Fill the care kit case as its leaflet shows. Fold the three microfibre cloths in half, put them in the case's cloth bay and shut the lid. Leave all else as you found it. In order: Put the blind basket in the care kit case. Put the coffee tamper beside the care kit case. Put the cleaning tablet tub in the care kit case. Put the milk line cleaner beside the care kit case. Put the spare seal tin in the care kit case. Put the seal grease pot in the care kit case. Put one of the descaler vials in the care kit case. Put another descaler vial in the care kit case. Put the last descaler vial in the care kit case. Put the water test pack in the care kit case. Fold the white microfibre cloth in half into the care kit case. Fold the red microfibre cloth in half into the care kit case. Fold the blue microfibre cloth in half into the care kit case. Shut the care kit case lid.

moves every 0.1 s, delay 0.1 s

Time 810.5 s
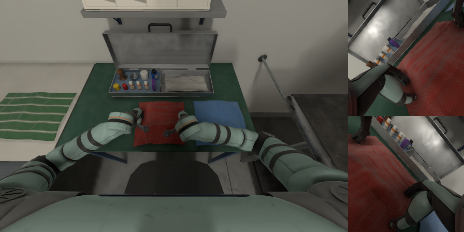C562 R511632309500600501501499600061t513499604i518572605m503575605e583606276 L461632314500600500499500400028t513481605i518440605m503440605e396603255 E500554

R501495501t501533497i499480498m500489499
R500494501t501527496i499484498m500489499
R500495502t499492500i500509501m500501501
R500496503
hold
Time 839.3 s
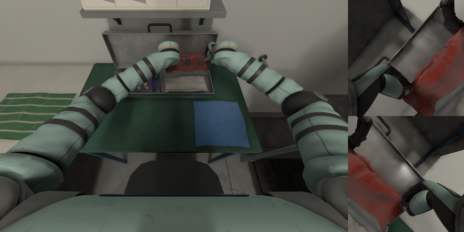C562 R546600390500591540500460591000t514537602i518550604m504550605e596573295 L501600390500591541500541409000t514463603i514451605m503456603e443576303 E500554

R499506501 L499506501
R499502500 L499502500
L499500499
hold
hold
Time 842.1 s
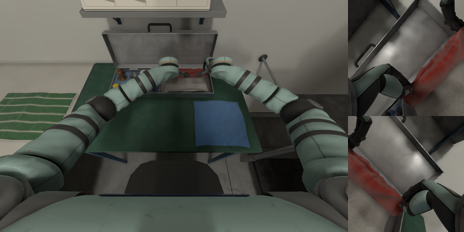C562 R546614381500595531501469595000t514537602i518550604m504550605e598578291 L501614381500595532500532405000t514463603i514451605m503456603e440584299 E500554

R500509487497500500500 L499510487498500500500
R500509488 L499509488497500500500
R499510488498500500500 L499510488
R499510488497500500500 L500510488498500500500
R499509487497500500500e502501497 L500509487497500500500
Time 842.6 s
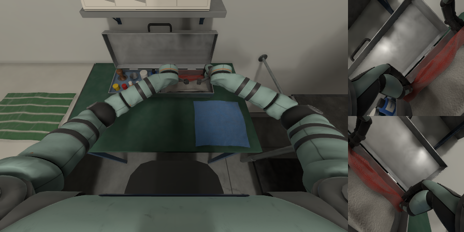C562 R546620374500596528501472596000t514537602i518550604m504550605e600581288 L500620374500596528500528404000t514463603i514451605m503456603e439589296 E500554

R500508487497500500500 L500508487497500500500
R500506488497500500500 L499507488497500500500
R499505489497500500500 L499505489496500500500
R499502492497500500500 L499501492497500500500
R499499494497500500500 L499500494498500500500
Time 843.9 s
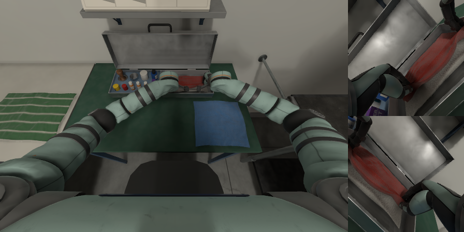C562 R546626366500598520501480598001t513535603i517549604m504550605e602582285 L500626367500598520500520402000t514464603i516452605m503455604e438593293 E500554

Rt499490502i501503501 Lt498510502i502496500m501492502
Lt499508501m500496501
Rt500497501i500501500 Lt500503500i501498500
hold
Rt500498500i500503500m500503500 Lt500502500i500497500m500498500
hold
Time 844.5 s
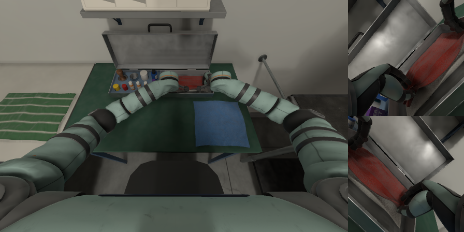C562 R546626366500598520501480598013t512526605i518552605m504552606e602582285 L500626367500598520500520402013t513474604i518447605m503448605e438593293 E500554

Li500498500m500498500
hold
Rt500497500i500502500m500503500 Lt500503500i500498500m500497500
hold
hold
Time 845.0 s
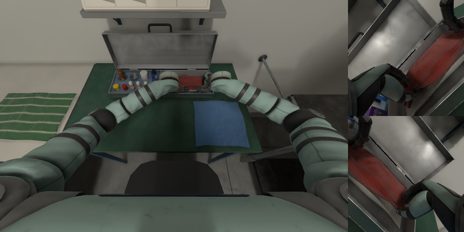C562 R546626366500598520501480598020t512523605i518556605m503556606e602582285 L500626367500598520500520402020t512477605i518444605m503444605e438593293 E500554

hold
Rt501499500i500501500m500501500 L499498498t500501500i500499500m500499500
R500498498 L499498497
R500498496i500501500 L500499496
R499498494 L500499495499500500500
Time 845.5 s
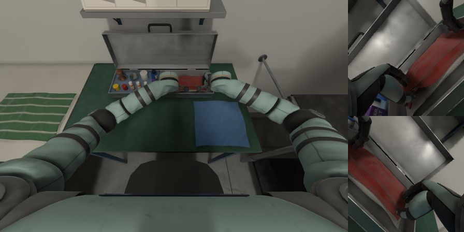C562 R546626366500598520501480598023t513522605i518557605m503558606e602582285 L500626366500598520500520402023t512478605i518443605m503443606e438593293 E500554

R499498493499500499500 L499497494e498498502
R500497493 L499496493499500500500
R500495494499500500500t500499500i500501500 L499495493498500499500t500501500i500499500m500499500
R499494494498500500500 L499494494
R499492494t500498500i500502500m500502500 L500492494499500500500t500502500i500498500m500498500
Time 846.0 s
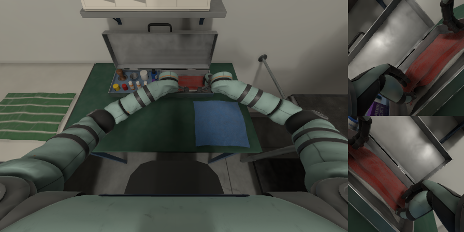C562 R546624363500598517501483598024t513521604i518558605m503558606e604582284 L500624363500598517500517402024t512479605i518442605m503442606e437594292 E500554

R499490494499500500500 L499490494m500499500
R499488494498500500500t500497500i500503500m500503500 L499488495498500500500t500503500i500497500m500497500
R499485495498500500500 L500486495497500500500
R500484495498500500500t500495500i500504500m500504500 L500485495497500500500t500505500i500496500m500496500
R500485494497500500500 L499485494498500500500
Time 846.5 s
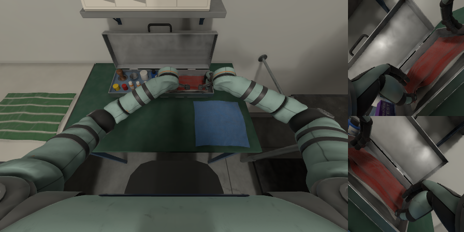C562 R546618360500599514501486599031t513518604i518561605m503561606e605579285 L500618360500599513500513401031t512482604i518439605m503439606e437593293 E500554

R499486494497500500500t500496500i500504500m500504500 L499486493498500500500t501505500i500496500m500496500
R499488494498500500500t500497500m500503500 L500488494497500500500i500497500
R499491495498500500500 L500491495
Lt500501500
hold
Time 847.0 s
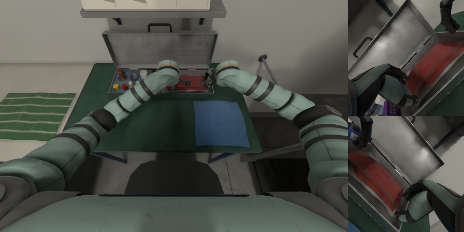C562 R546613358500599510501490599039t513514604i518565605m503565606e606577286 L500614358500599510500510401039t513487604i518435605m503435606e438593293 E500554

hold
L499498499
R500498499 B500499500
B500490500
B501476500
B501462500
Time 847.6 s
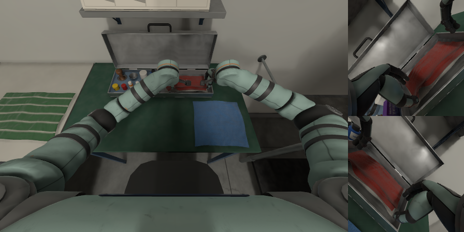C562 R547613358501599510500490599039t513513604i518565605m503565606e609577286 L502613358501599510500510401040t513487604i518435605m503435606e441593293 E500554

B501453500
B501453500
B501462500
B500476500
hold
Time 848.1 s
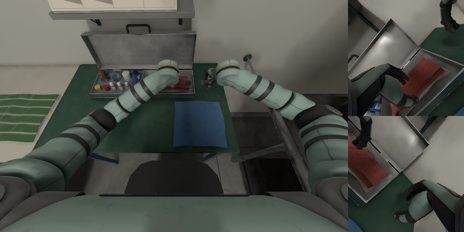C562 R544614358499599510501490600039t513513604i518565605m503565606e602577286 L499614358499599510500510401040t513487604i518435605m503435606e434593293 E500554

hold
hold
hold
hold
hold
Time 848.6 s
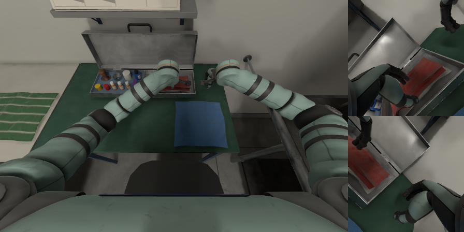C562 R546613358500600510501490600039t513513604i518565605m503565606e607577285 L501614358500599510500510401040t513487605i518435605m503435606e439593293 E500554

hold
hold
hold
hold
R502499493 L501499493
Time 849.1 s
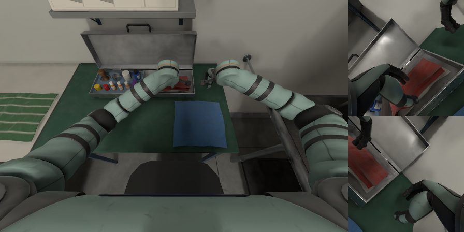C562 R546613358500599510500490599039t513513604i518565605m503565606e607577286 L501614358500599510500510401040t513487605i518435605m503435606e439593293 E500554

R504499485 L503499485t500499500i500501500
R506499477499500500500 L504499478499500500500
R508500472498500500500t500501500i500499500m500499500 L505500472m500501500
R508501469498500500500 L506501469498500500500
R509502467498500500500t500502500 L505503467t500499500e505513488
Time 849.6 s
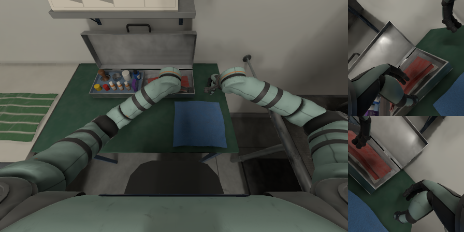C562 R550614345500600508500492600038t513514604i518565605m503565606e613577279 L503614346500600509500509400038t513486605i518435605m503435606e440599287 E500554

R509504466498500500500t500501500 L506504467497500500500e500507493
R509506467497500499500t500501500i500499500m500499500 L506505467497500500500m500501500e500505494
R509506467497500499500 L506505468497500500500i500501500e500504495
R509505467497500500500 L506506468497500500500e502506493
R509505467497500500500 L506506467497500500500t500499500e506511487
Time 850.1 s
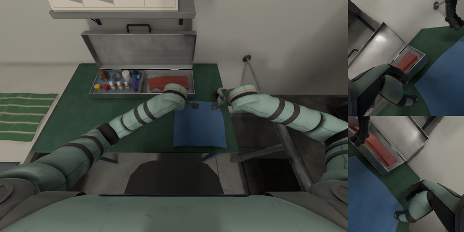C562 R555618327500600504500496600036t513515605i518564605m503564606e622575268 L506618328500600504500504400037t513486605i518436605m503436606e440604283 E500554

R508506467497500500500 L506506467497500500500m500501500e509514483
R507510470497500500500 L506510471i500501500
R507514475 L504515477498500500500
R504518484 L502518485
R502519491499500500500 L500519491
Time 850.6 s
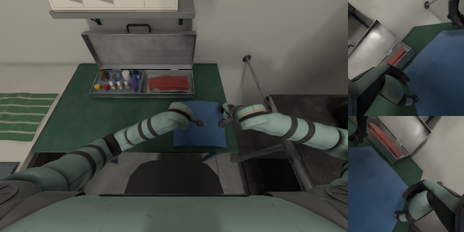C562 R559625313500600501500499600036t513515605i518564605m503564606e627575258 L509625315500600501500501400035t513485605i518437605m503437606e441610275 E500554

R500515495 L499514495
R500509497 L499508498
R500503498 L499504499
hold
hold
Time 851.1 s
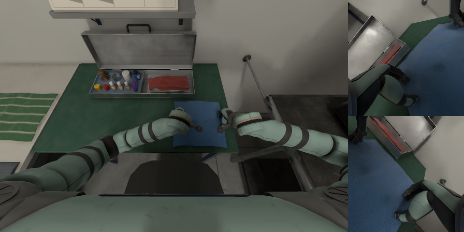C562 R560630312500600500500500600036t513515605i518564605m503564606e627578256 L509630313500600500500500400035t513485605i518437605m503437606e440610274 E500554

hold
R499501499 L499501499e499498504
R499504499 L500503499e498497504
R499504499 L499503499
R499502500 L499503499
R499502499 L499502499
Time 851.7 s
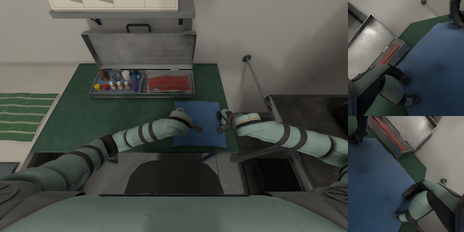C562 R559632312500600500500500600036t513515605i518564605m503564606e626579255 L509632313500600500500500400035t513485605i518437605m503437606e439610275 E500554

R499502499 L499501499
hold
Rm500499500
Lm501500500
Lt499499500
Rt500502500i500498500m500498500 Lt499498500i500502500m500501500
Rt501509499i500494499m500497500 Lt500492499i500505499m500502500
Rt502520496i499487498m500494499 Lt501483497i500511498m500506499
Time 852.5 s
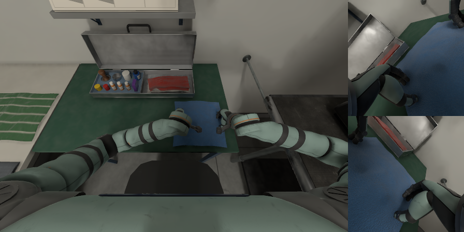C562 R560633312500600500500500600035t513515604i518563605m503563605e626579256 L510632314500600500500500400035t513485605i518437605m503437605e439610276 E500554

Rt502527492i499483496m500491498 L499501499t501477494i499515497m500508498
Rt502524492i499486496m501489497 Lt502478494i499513497m500510498
Rt501510497i500493498m501491499 Lt501489497
Rt500501501i500498500m500495500 Lt499514505i501491503m500500502
Rt500496502i500500501m500500501 Lt498517505i501490503
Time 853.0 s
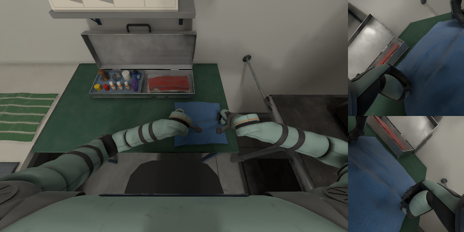C562 R559633312500600500500500600002t514537600i517549603m504553603e626579255 L509633313500600500500500400001t515462600i517452602m503445603e438610275 E500554

Rt499489503i500505501m500503501 Lm500496503
Rt499485504i501508502m500504502 Lt499509501i500494501
Ri501508502m500504502 L499501500t499507501i500495501m500496502
Rt499492502i501508502m500505502 Lt500507501
Rt499493501 Lt500506501i500496501m500495502
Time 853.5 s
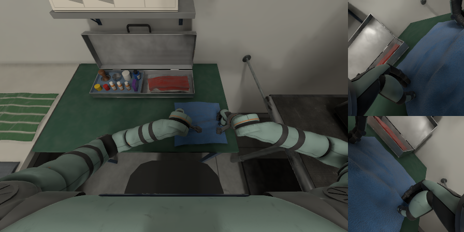C562 R560633312500600500500500600017t513525604i518555605m504555604e626579256 L509633314500600500500500400021t513477604i518443605m503444605e439610276 E500554

R499499500t499493501i500506501m499505501 L499499500
Rt499493501m499505501
Rm499504501 Lm500495501
Rt500496501 Lt500501500
hold
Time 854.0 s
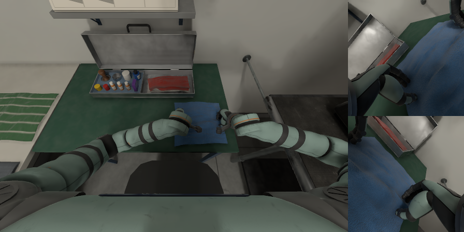C562 R559633312500600500500500600027t512520605i518560606m503559605e626579256 L509632313500600500500500400028t513482605i518441606m503442605e439610275 E500554

Rm500502501 Lt500500499i500499500
R500500499t500503499i500498499m501500500 Lt500499500m500496501
R500501499t501512497i500492498m501497499 Li500500499
R500502499500500499500t502520494i499486496m501493498 Lt500498500
Rt503527490i499483495m500491497 Lt500498500
Rt502520492 Li500501500
Rt501511496m500494499 Lt500498500
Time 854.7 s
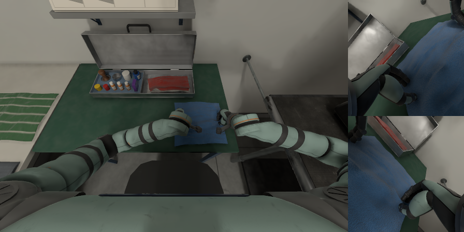C562 R560633312500600500500500600001t514537600i517549603m504553603e626579255 L509632313500600500500500400027t513481605i518441605m504442605e439610275 E500554

Ri500491497m500496499 Lt500498500
Rt501511495i500490497m500495499 Lt500498500m500497501
Rt501512495i500489497m500494499
Rt501513494i500488496 Lt500498499
Rt501514494m500493498
Rt501515493i499487495
Rm500493498
Rt501516493i499486495 Lt500501500
Rm501493497 Lm500498501
Rt502516492m501493497 Lt500501501
Rt501517492i499485494m501492497
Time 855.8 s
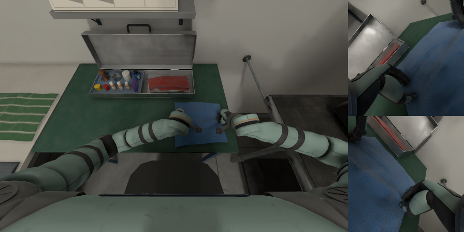C562 R560633312500600500500500600000t515537602i519549604m504550604e626579255 L509632313500600500500500400024t513479604i518442605m504442605e439610275 E500554

hold
R499501499
Lt500501500
Rt501518491i498484493m500491496
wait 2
Ri495485494
hold
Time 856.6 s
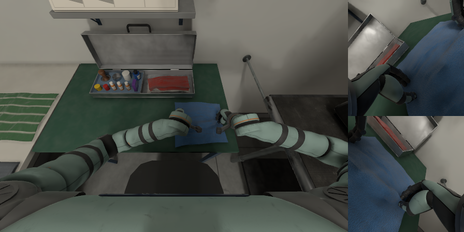C562 R560633312500600500500500600000t516537602i521548605m504549604e626579256 L509632313500600500500500400024t513479605i518442605m504442605e439610275 E500554

Lt499502500
R500499499i499484493 L499498499m500497501
R500497499 L500496499t499505499i500497500m499494500
R500495499m500493497 L501495499t500503500
R499492499 L501494499t500503500i500496500
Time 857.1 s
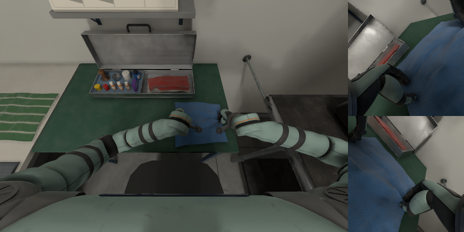C562 R560632312500600500500500600000t514537602i514549605m504547604e626579255 L510631313500600500500500400031t512482604i518440605m503437606e439610275 E500554

R499490499 L501495498t501502500i500497500
R499489499t502519491 L501497497t501502500m501500500
R499489499 L501498498
R499490499i502483493 L501499498t500501500i500499500
R499491499
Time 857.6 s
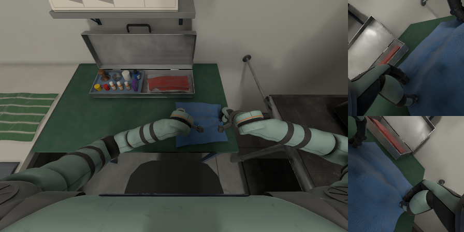C562 R560627312500600500500500600000t514537602i514549605m503547604e627576256 L511631313500600500500500400035t513485604i518437605m504436605e441610274 E500554

R499492499t502519490m501494497 L500499499
R499493499 L500500499
hold
R499497499
hold
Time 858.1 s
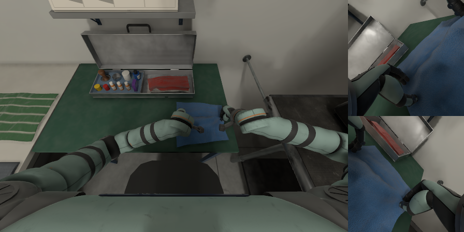C562 R559625312500600500500500600000t514537602i513549605m504546604e627575257 L511631312500600500500500400036t513485604i518436605m504436605e441611274 E500554

hold
L502498499t500501500
L505498500
L505499500
L505500500
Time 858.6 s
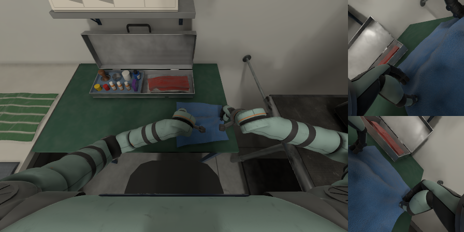C562 R560625312500600500500500600000t514537602i514549605m504547604e627575257 L513631313500600500500500400036t513485604i518436605m504436605e443610275 E500554

L503501500
L501502499
L499503499
L499503499
L499502499
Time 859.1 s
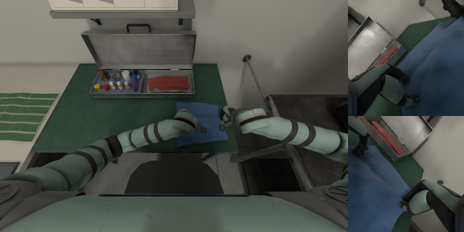C562 R559625312500600500500500600000t514537602i514549605m504547604e627575257 L514632313500600500500500400036t513485604i518436605m504436605e443610275 E500554

L499502499m500499500
R500499500 Li500499500
L499502499t500498500i500501500m500501500
Lt500492499i500505500m500502500
Lt501483497i500510498m500505499
Lt502475494i500515497m500508499
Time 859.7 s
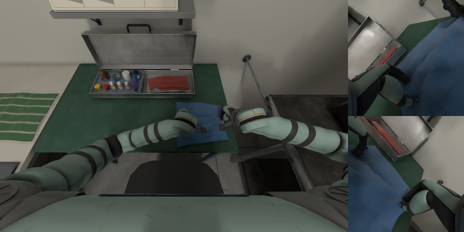C562 R560625312500600500500500600000t514537602i514549605m504547604e627575257 L514633313500600501500501400030t513481604i518437605m504437605e443610275 E500554

Lt502478493i500517496m500509498
Lt501488496m500508499
Lt500499501i500504500
Lt499505503i500500501m500503501
Lt499505503i500499501
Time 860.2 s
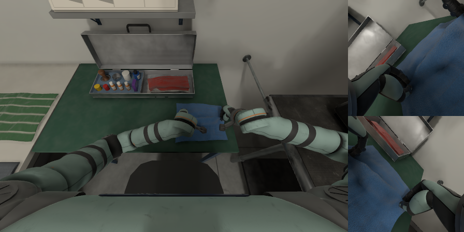C562 R560625312500600500500500600000t514537602i514549605m504547604e627575257 L514633313500600501500501400003t514464600i518451603m504445603e443610275 E500554

Lt499506502i500497501m500501501
Lt499508502i500496501
Lt499508503i500495502m500500502
Lt500505502i500498502
Lt500500501i500499501m500499501
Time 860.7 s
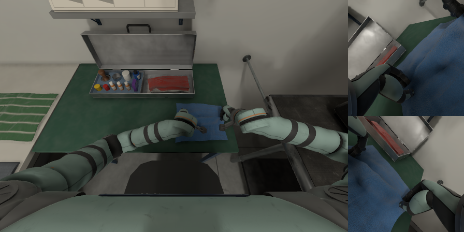C562 R560625312500600500500500600000t514537602i514549605m504547604e627575257 L514633313500600501500501400012t513472604i518448605m504445605e443610275 E500554

Lt501489497i500506498m500503499
Lt502482493i499511496m500506498
Lt502482493
Lt502485493i499510496m500507498
Lt502485493
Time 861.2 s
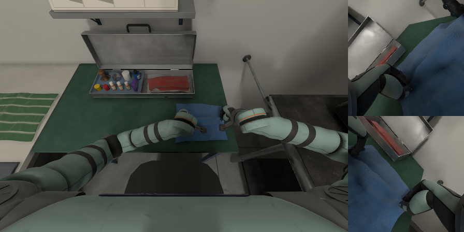C562 R560625312500600500500500600000t514537602i514549605m504547604e627575257 L514633313500600501500501400000t513463601i517452603m504449603e443610275 E500554

L499501498500500500500t502484492i500511495m500505498
Li500512495m500506498
Lt502484492
hold
Li500513495
hold
Lt502483492
Lm500506498
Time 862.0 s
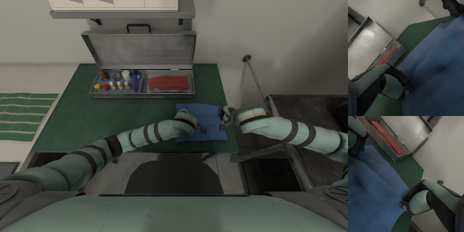C562 R560625312500600500500500600000t514537602i514549605m504547604e627575257 L514633313500600501500501400000t513463601i518453604m504450604e443610275 E500554

hold
Li499513495
Lt502482491
Li499514494m500507497
L499501498
L499499498
L500497499
L499494499e501498503
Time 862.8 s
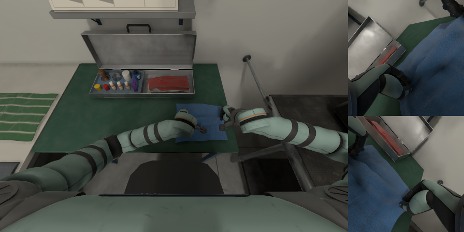C562 R560625312500600500500500600000t514537602i514549605m504547604e627575257 L514633313500600501500501400000t514462602i519453604m503450604e443610275 E500554

L499491499
L499488499
L499486499
R499497501 L499485501
R499496503501500500500 L499484502501500500500
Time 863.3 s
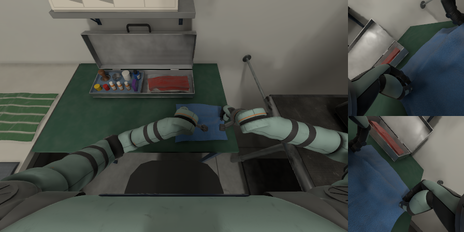C562 R560625312500600500500500600000t514537602i514549605m504547604e627575257 L514627313500600500500500400000t514462602i519453604m503450604e445610275 E500554

R499491505504500500500 L498483505503500500500
R499486507505500500500 L499484507505500500500
R499485508506500500500 L499485508506500500500e499493510
R499485509506500500500 L499485508506500500500e498492511
R499485509506500500500 L499485509506500500500
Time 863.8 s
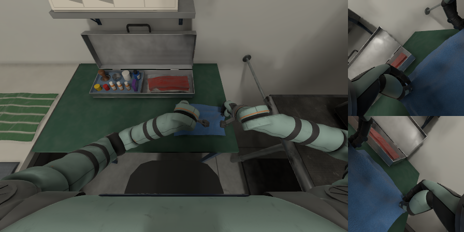C562 R560618317500600509500491600000t514537602i514549605m504547604e627574258 L514618318500600509499509400000t514462602i519453604m503450604e446608278 E500554

R499485508506500500500 L499485509506500500500
R500485508506500500500 L499485508506500500500
R500485509506500500500 L499486508506500500500
R499486510505500500500 L499487510506500500500
R498488511504500500500 L499488511504500500500
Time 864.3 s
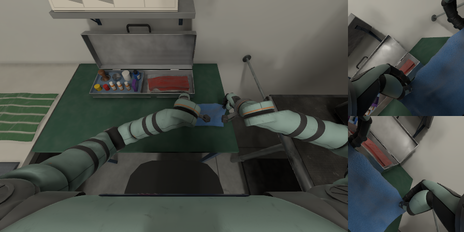C562 R560611323500598519500481598000t514537602i514549605m504546604e628572259 L514611324500598520499520402000t514462602i519453604m503450604e446605282 E500554

R498489512504500500500 L499488513503500500500
R499490513503500499500 L499490513503500500500e497488513
R500490513503500499500 L499490513503500499500
R499490513503500500500 L499490513503500499500
R499490513503500500500 L499490512503500500500
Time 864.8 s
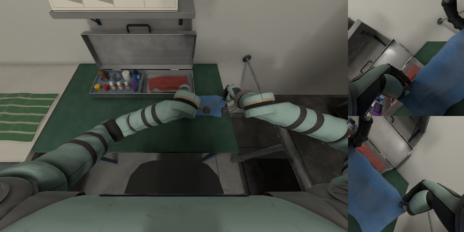C562 R560606331500597525500475597000t514537602i514549605m504546604e626571263 L514606331500597525500525403000t514462602i519453604m503450604e445599288 E500554

R499490512503500500500e498496508 L499490512503500500500
R499491511503500500500 L499491511503500500500
R499492509 L499492510
R499493507502500500500 L499493507502500500500
R499494505 L499494504
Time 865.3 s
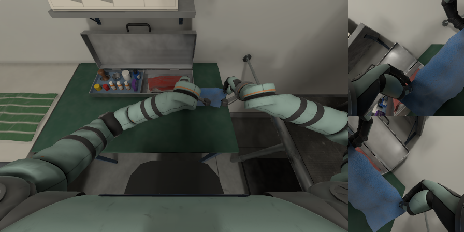C562 R560602336500596528500472596000t514537602i514549605m504546604e625570265 L514602337500596528500528404000t514462602i519453604m503450604e445596291 E500554

R499496502 L499496502e497494504
hold
hold
hold
hold
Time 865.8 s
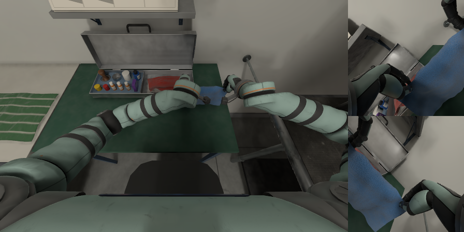C562 R560602338500596529500471596000t514537602i514549605m504546604e625570266 L514602338500596530499530404000t514462602i519453604m503450604e444594292 E500554

R499498499
hold
hold
hold
hold
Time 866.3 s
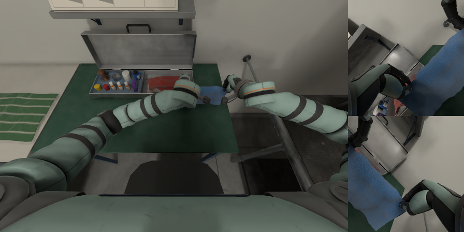C562 R560602338500596529500471596000t514537602i514549605m504546604e625570266 L514602338500596529499529404000t514462602i519453604m503450604e444594292 E500554

hold
hold
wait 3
R499501499 L499501499
R499504500 L499505500
R499507501 L499508500
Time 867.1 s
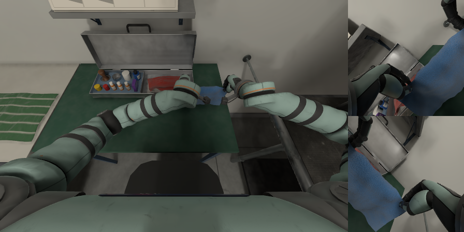C562 R560602338500596529500471596000t514537602i514549605m504546604e625570266 L514602338500596530499530404000t514462602i519453604m503450604e444594292 E500554

R499509500 L499510500
R499510495 L499510496
R499509490 L499508490
R499507486 L499507486
R499506484 L499506484e498506494
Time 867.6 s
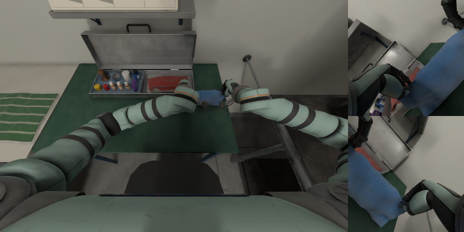C562 R560608336500596529500471596000t514537602i514549605m504546604e625573264 L514608337500596529499529404000t514462602i519453604m503450604e443596290 E500554

R499506484 L499506484
R500508485 L499508485
R499509485 L499509485
R499509486 L499509485
R499509486 L499510485
